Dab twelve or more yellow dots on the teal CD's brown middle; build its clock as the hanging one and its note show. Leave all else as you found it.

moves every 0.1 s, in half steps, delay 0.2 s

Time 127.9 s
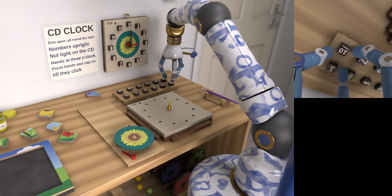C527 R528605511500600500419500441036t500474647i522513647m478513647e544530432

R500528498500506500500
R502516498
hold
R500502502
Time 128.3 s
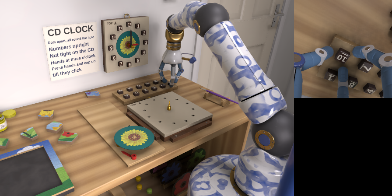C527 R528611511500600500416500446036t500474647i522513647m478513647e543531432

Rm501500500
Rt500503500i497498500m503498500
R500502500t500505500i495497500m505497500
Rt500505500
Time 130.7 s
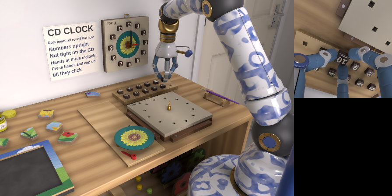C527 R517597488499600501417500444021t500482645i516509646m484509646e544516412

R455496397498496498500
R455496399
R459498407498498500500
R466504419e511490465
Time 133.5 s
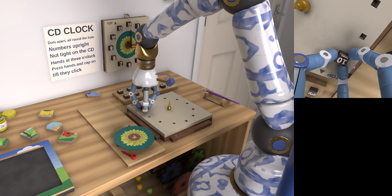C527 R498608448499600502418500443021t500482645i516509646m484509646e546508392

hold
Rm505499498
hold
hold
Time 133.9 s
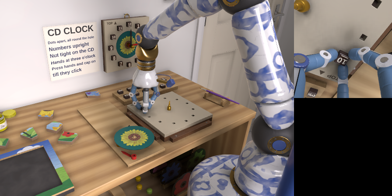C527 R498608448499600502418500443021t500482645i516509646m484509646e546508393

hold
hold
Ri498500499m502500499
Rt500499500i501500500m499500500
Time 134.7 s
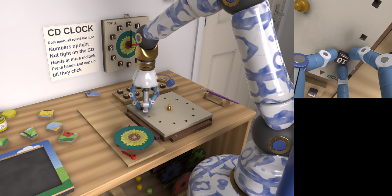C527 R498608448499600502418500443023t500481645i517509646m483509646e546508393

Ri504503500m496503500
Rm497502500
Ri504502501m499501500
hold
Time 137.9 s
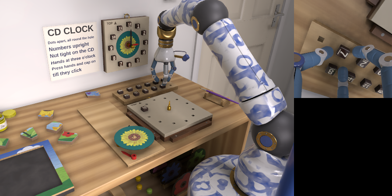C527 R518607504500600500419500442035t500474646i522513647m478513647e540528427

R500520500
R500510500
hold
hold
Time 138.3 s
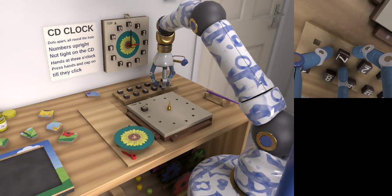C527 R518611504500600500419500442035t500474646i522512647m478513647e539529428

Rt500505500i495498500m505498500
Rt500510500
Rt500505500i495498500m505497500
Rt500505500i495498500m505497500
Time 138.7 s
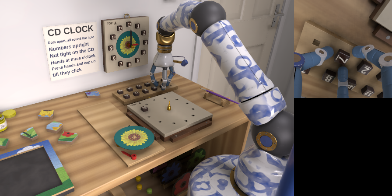C527 R518611504500600500419500442034t500475646i522512647m478512647e539529428

Rt500501500i499500500m501499500
Rt500505499i495497498m505497498
R502504500t500505498i494497497m505497497
Rt500505498i494496497m506497497
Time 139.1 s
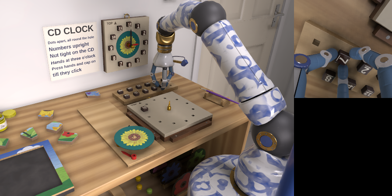C527 R518611504500600500419500442023t500482647i517510647m483510647e539529428

R500502500
Ri494498498
R500492500i494500498
R500476500
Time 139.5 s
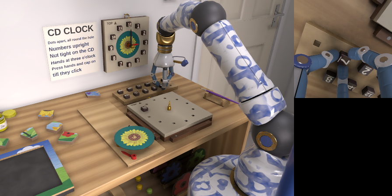C527 R518612504500600500419500442019t500484646i517508646m484508646e539529428

R501454490500506500500
R502434474500516500500
R504434448500532500500
R506456420498550500500i494499498m506499498
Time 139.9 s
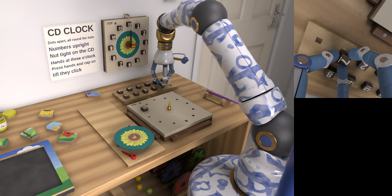C527 R518607504500600500418500443018t500485646i516509646m484508646e540527427

R507478402498562500500e510444415
R507490398498566500500e514450413
R507494398498566500500
R507496396498568500500
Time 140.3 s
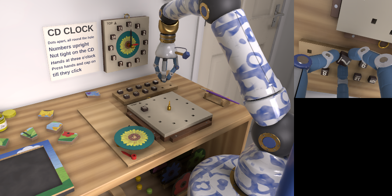C527 R519597489500600500404500472018t500485646i516509646m484509646e543517413

R507498396498568500500
R507498398498568500500t500501500
R507496396496568498500i493500498
R507496396496566498500
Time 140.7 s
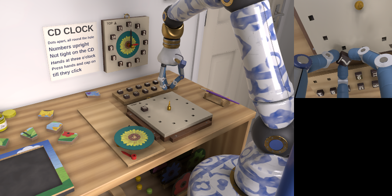C527 R520596468499600501402499519018t500485646i516509646m484509646e550507396

R507498398496564500500
R507498398498562500500i494499498m506499498
R507500408498550500500
R506506420498532498500
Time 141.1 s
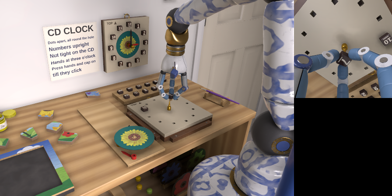C527 R522596447499600500422499562019t500485646i516510646m484509646e567502386

R504514444498516498500
R500526472498506500500
R500524494m507499498
R500512500
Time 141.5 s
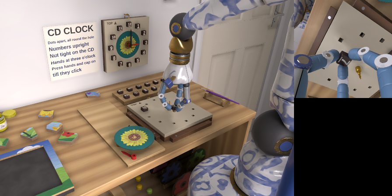C527 R523597431500600501441499580019t500485646i516510646m484509646e581501384

R500502500
R500500500
hold
R500502498
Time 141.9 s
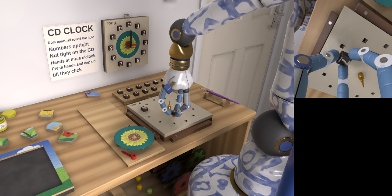C527 R523600430500600500441500581019t500485646i516510646m484509647e579501384

R500506498504498502500
R500508496506498502500
R502508496506498502500
R502508496506498502500
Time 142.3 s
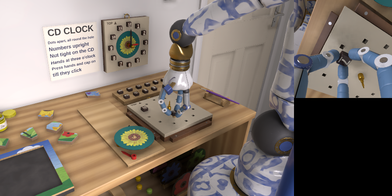C527 R523601430499600501441499581019t500485646i516510646m484509647e580501384

R500508496506498502500
R500508494506498502500
R500510494506498502500
R502510496
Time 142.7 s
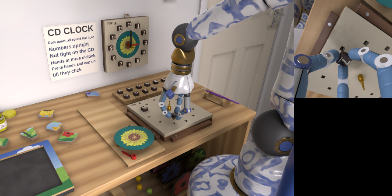C527 R523603429497600505440494580019t500485646i516510646m484509647e582501383

R502510500502500502500m507499497
R500510500
R500510500
R500510500
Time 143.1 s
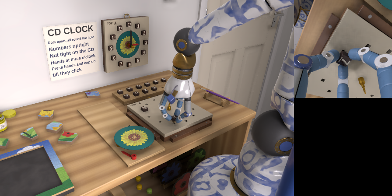C527 R523605428496600508439491579019t500485646i516510646m484509647e583501383

R500512500
R500512500
R500510500
R500500500
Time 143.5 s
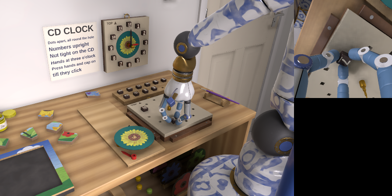C527 R523607428496600508439491579019t500485646i516510646m484510646e582501383

hold
Rt500499500
hold
hold
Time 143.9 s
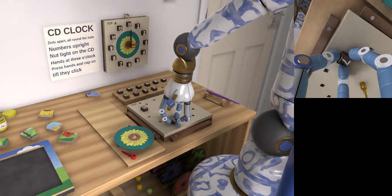C527 R523608428496600508439491579019t500486645i516510646m484510646e581501383

hold
Rt500502500i495497498m505496498
Rt500500499i497498498m503497498
Rt500495500i501501499m499500499
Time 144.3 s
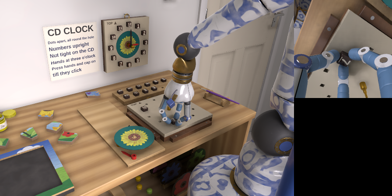C527 R523608428496600508439491579019t500485645i516510646m484510646e581501383

Rt500490501i505503500m495504500
Rt500489502i506504501m494505501
Rt500491502i505504501m494504501
Rt500492502i503502501m497502501
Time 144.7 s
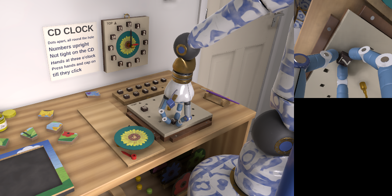C527 R523608428496600508439491579023t500482645i518510646m482509646e581501383

Ri501501500m499501500
Rt500493502
hold
hold
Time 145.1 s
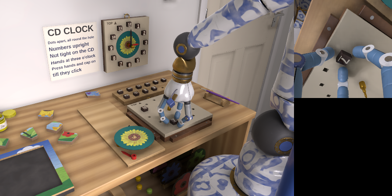C527 R523608428496600508439491579035t500476646i522513647m477513647e581501383

R502488500t500494502
R502468500t500493502
R496454522500500500500t500499500
R488448551t500503499
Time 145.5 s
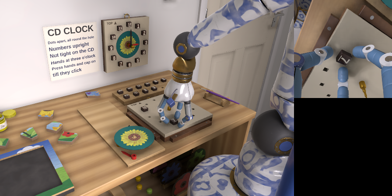C527 R523607428496600508439491579038t500472647i522513647m478513647e582501383

R480462581498502498500t500505499
R479484599496502498500
R478498611496502498500
R478502615498502498500
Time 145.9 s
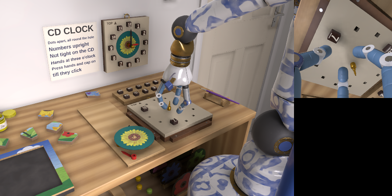C527 R521597437496600507439492579037t500472647i522513647m478513647e579501384

R478502613498502498500
R478504613498502498500
R478504613498500498500
R478504613498500500500
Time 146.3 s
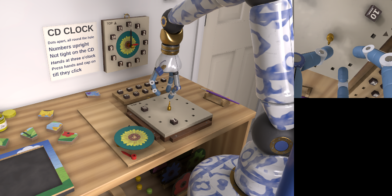C527 R517597460498600504440496580036t500474647i522513647m478513647e554505391

R478504609498502500500
R481504603498502500500
R484510587
R487520567500500500500
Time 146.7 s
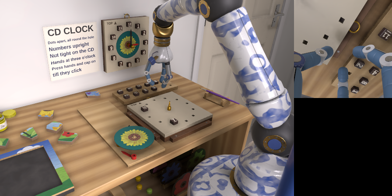C527 R512598483500600501441499580036t500474647i523513647m478513647e538517407

R491526539
R497530518e487518513
R500522504e490508499
hold
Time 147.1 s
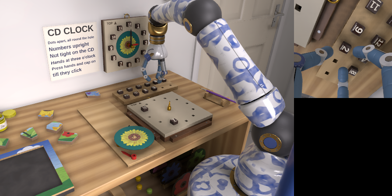C527 R510602497501600499441501581036t500474647i522513647m478513647e533527420

hold
hold
R498516500500502500500
R496532502500504500500
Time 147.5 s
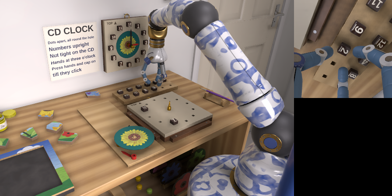C527 R509604498500600500441500580036t500474647i522513647m478513647e532528421

R496536502
R498528500
R500516498
hold
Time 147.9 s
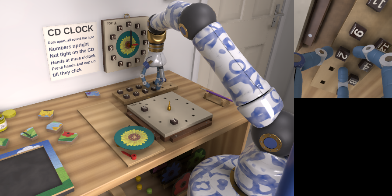C527 R509610498500600500442500582036t500474647i522513647m478513647e531530421

hold
Rt500503500i498499500m502499500
Rt500506500i493496500m507496500
Ri496498500m508495500
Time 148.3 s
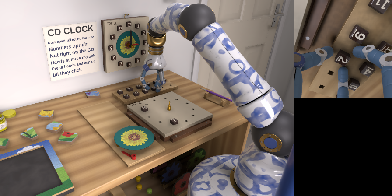C527 R509612498500600500442500581036t500474647i522513647m478513646e531530421

Rt500506500i496497500m504497500
Rt500501500i496497500m504498500
R500502502t500504498i496498498m503498498
Rt500505497i494497497m505497497
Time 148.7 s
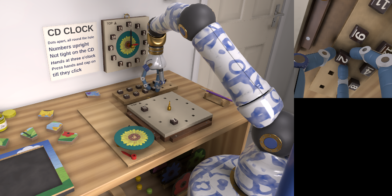C527 R509611498500600500442500581025t500479647i518510647m484509647e531530421

hold
Ri495498498m504499498
Rm504499498
hold
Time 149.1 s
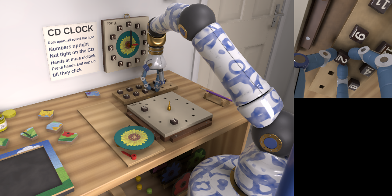C527 R509612498500600500442500581021t500481646i517509646m484508646e531530422

hold
R500496500
R500484500
R502466498
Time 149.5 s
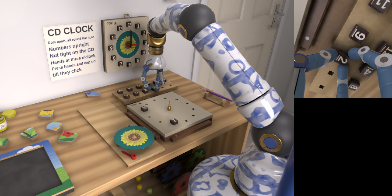C527 R509612498500600500442500581021t500482645i517509646m484508645e531530422

R511442487
R522430471
R542442445
R558464424
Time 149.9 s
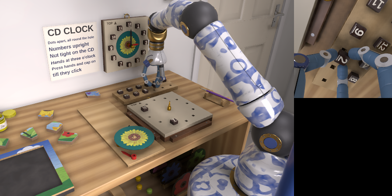C527 R510605497500600500442500582021t500482645i517509646m484508645e532527420

R566480414t500502500
R564490418
R555502430e548460443
R544510443i495499498
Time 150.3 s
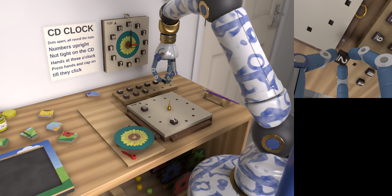C527 R520596483500600501442499582021t500482646i517509646m484508645e542514406

R524520468t500502499
R509526489
R502522498m505499498
Ri495498498
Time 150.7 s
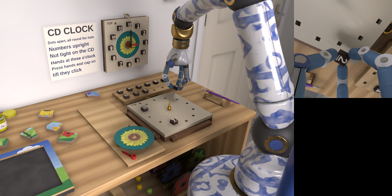C527 R529598472500600501442499582021t500482646i516509646m484508646e551508398

hold
hold
hold
R500504500500498500500
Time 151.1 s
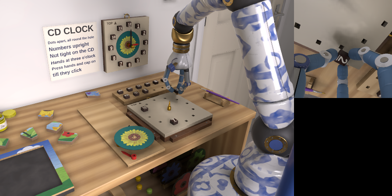C527 R529601471500600500442500582021t500482646i516509646m484508646e550508398

R500508500498494500500
R500510500498494500500
R502510500498496500500
R502512498498494500500
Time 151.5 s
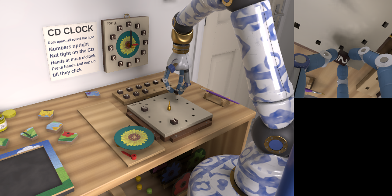C527 R530602471500600500441501580021t500482646i516509646m484508646e549508399

R500512498498494500500m505499498
R500510498
R502510500
R502512500
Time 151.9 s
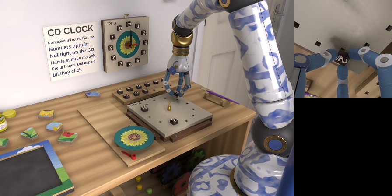C527 R530604471500600498437502578021t500482646i516509646m484508646e549509400

R500512500
R500510500
R500510500
R500510500
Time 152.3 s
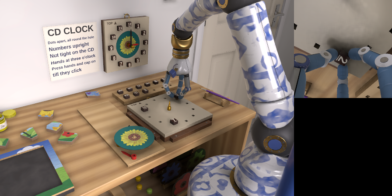C527 R530606471501600498437502578021t500482646i516509646m484509646e548510401

R500510500
hold
R500500500i495499498m505500499
hold
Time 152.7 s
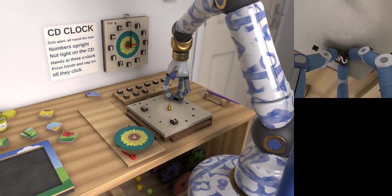C527 R530608471500600498437502578021t500482646i516509646m484508645e547510401

hold
hold
Ri494498498
hold
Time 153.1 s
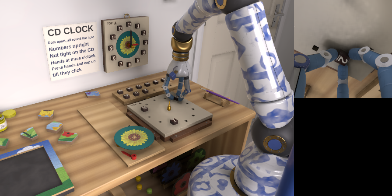C527 R530608471500600498437502578021t500482646i517509646m484509646e547510401

Ri495499498m504500499
Rt500501500i498499500m502500500
Rt500499500i501500500m499500500
Ri501501500m499501500
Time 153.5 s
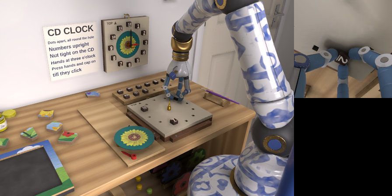C527 R530608471500600498437502578021t500482646i517509646m485509646e547510401

Rt500498500i502501500m498501500
Rt500497500i502502500m498502500
Rt500495500i504503500m495503500
Rt500495500i505504500m494504500
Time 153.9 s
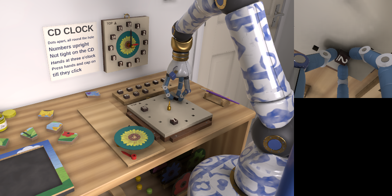C527 R530608471500600498437502578023t500481646i518510646m484509646e547510401

Ri506504500m493504501
Ri505503501m494504502
Rt500499501
R500500500i500500501m496503502
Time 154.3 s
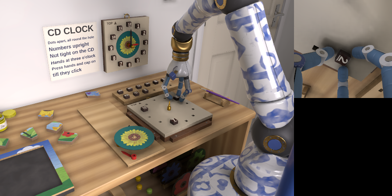C527 R530608471500600498437502578034t500475646i522513646m479512645e547510401

R500500500
R500484500m496502502
R498464500i499499500
R474450502i499499500m500499500
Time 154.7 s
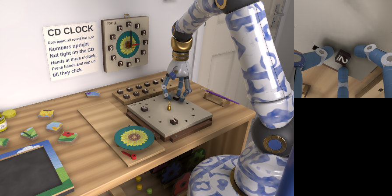C527 R530608471500600498437502578038t500474647i524514647m477513646e547510401

R443448508500502500500i499499500m503498499
R413466512
R395486513500504500500
R387500514502504500500
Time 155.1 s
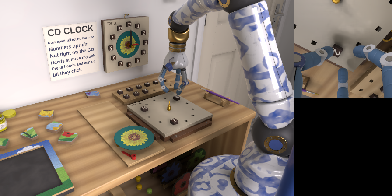C527 R524599472500600498438502578038t500474647i523513647m475514647e547509400

R385504514502504500500
R391504514502504502500
R395506513
R413512512502502502500
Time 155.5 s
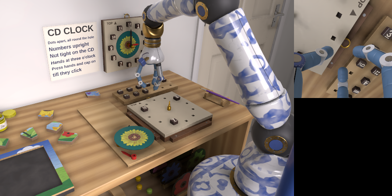C527 R502598475501600499440502580036t500474647i523513647m477513647e535517404

R431520509
R461526507
R486530503e484516501
R498522500
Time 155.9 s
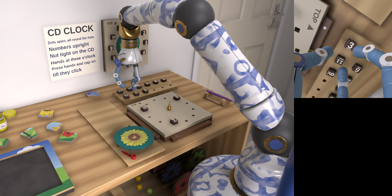C527 R483600477501600499441501581036t500474647i523513647m477513647e525526409

hold
hold
hold
R500510502i499500500m501500500
